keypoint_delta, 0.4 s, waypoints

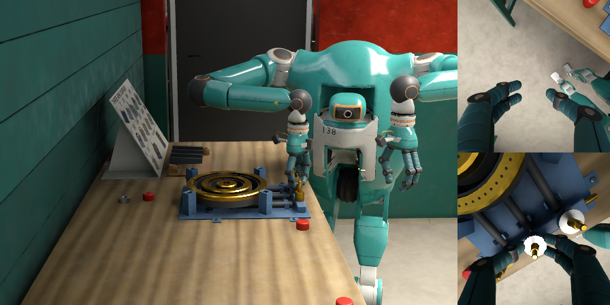R 196 565 1638, 0 100 -1, 52 1 85, 26, tips 0 -21 144, 12 22 146, -12 22 146. L 426 491 1422, 0 100 0, -49 0 87, 38, tips 0 28 145, 12 -27 147, -12 -27 146. Base. Camera 628, 0 28 96, 100 0 0

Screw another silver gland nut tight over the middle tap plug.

R500501501493501536508500465t500522491i500483495m500483495 L500500500498500503502500496t500500500i500501500m500500500 B500500500
